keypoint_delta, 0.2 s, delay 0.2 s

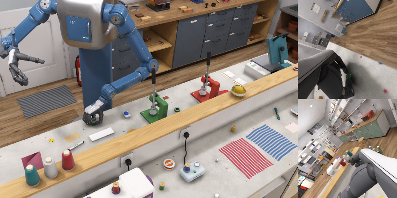R -600 967 1458, 93 26 -27, -32 17 -93, 136, tips 21 -16 175, 30 148 177, 6 149 178, -18 150 173, -40 147 146. L -298 1484 1572, 9 93 -36, 98 -1 21, 10, tips 24 -43 155, 25 -87 157, 9 -62 95, -14 -58 85, -30 -57 77. Camera 1486, 4 61 79, 100 -7 0

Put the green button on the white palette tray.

R500500500500500500500500500t500500500 L502489499491500497510500501t501498499i500503499m500500501r500499500l500500501
